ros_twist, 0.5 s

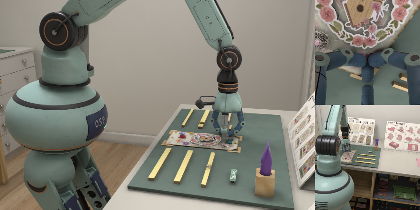R 500 47 18, 1 0 -100, 5 100 0, 4, tips 0 -11 132, 9 5 133, -8 5 133. Base. Camera 588 -985 446, -28 91 -30, 96 28 -2

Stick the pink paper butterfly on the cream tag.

twist: {linear: {x: 0.000, y: -0.001, z: -0.022}, angular: {x: 0.00, y: 0.00, z: 0.00}}
gripper: {position: 0.000}
thumb: {thumb_x: 0.000, thumb_y: 0.007, thumb_z: -0.003}
index: {index_x: -0.008, index_y: -0.005, index_z: -0.005}
middle: {middle_x: 0.009, middle_y: -0.006, middle_z: -0.005}
cmd_vel: {linear: {x: 0.000, y: 0.000}, angular: {z: 0.000}}
